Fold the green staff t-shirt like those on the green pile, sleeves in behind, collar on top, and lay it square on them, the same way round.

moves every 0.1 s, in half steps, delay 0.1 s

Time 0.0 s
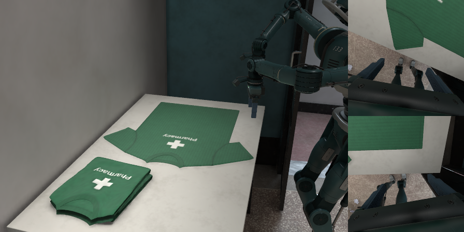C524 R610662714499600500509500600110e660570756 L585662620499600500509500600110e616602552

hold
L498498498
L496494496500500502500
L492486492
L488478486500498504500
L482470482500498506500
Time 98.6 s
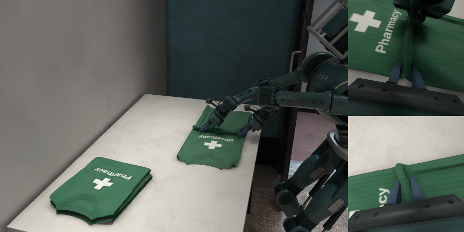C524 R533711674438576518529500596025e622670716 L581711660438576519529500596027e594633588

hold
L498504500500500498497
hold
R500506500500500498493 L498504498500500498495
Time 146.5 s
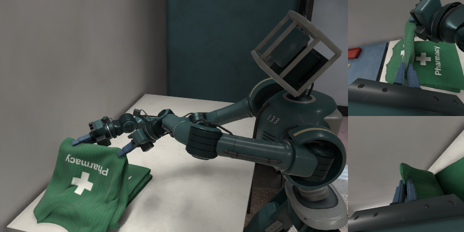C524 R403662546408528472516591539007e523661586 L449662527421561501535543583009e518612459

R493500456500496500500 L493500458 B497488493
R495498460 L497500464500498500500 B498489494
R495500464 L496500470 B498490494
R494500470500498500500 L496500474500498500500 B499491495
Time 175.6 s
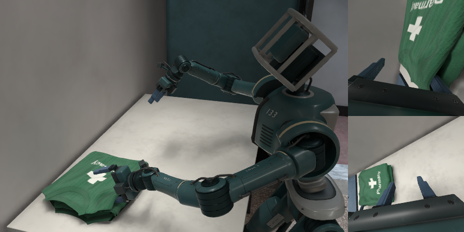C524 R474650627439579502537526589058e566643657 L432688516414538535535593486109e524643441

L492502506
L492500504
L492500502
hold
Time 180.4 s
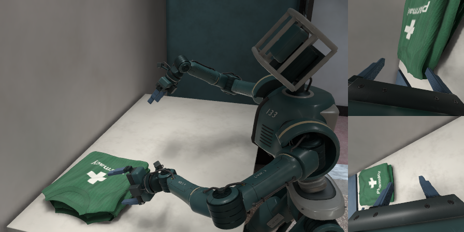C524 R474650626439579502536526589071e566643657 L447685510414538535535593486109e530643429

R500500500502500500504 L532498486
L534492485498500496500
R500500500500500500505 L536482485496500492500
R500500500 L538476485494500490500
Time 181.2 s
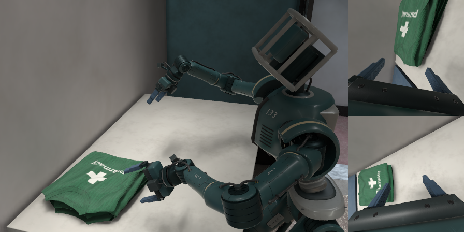C524 R474650626439579502536526590089e566643657 L464678503419548533545588482109e537633419

R500500500500500500505 L520458492494500484500
L510456496492500482500e500440506
R500500500500500500504 L502452498490500480500e496440512
L498448500490500480500e496446514
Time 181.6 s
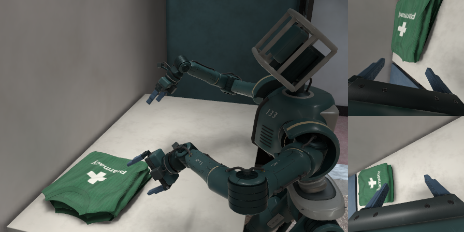C524 R474650626439579502536526590098e566643657 L468667501427562530557579476109e539619418

R500500500500500500504 L496446502490500478500
L490442504490500476500
R500500500500500500503 L486438506492500476500
L480438510492500478500
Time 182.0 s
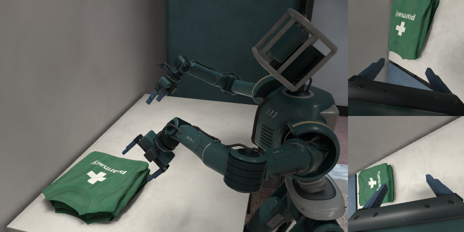C524 R474650626439579502536526590105e566643657 L466655502437574526568568472109e538611422

L474440512490500480500
L468442516492500480500
R500500500500500500504 L466446515492500482500
L466454515494500486500e477472558
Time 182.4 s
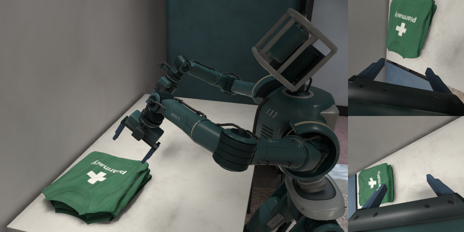C524 R474650626439579502536526590109e566643657 L460642504450584521578554468109e533603432

L468460514494500488500
L474470510496498492500
L480480508498498494500
R500500500 L488490504
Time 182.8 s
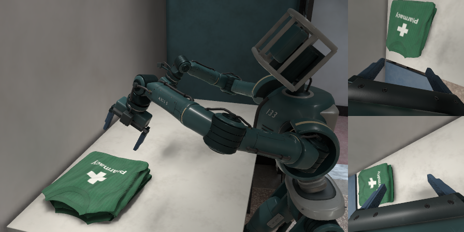C524 R474650626439579502536526590109e566643657 L454634507457589517582546466109e528599443

hold
L500500500
hold
hold
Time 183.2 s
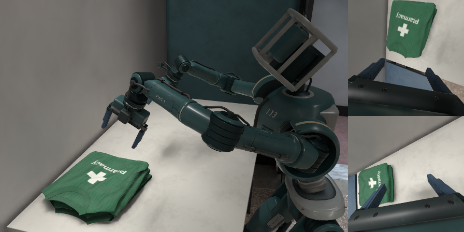C524 R474650626439579502536526590109e566643657 L453634507458589517583545466109e528598446

hold
hold
hold
hold
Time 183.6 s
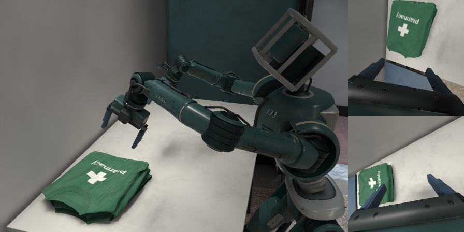C524 R474650626439579502536526590109e566643657 L453634507458589517583545466109e528598446

hold
hold
hold
hold
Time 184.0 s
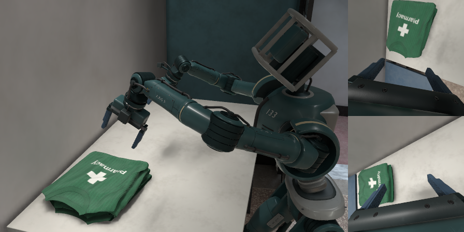C524 R474650626439579502536526590109e566643657 L453634507458589517583545466109e528598446

done
